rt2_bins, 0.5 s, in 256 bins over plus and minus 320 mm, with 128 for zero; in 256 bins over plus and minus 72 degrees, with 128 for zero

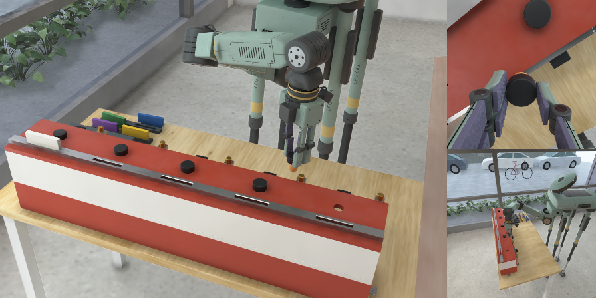R 646 261 1041, -1 0 -100, -37 -93 1, 32. Base. Camera 1514 627 1679, -69 -45 -56, -55 83 2

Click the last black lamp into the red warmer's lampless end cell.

0 137 171 125 128 128 178 208 128 128 128
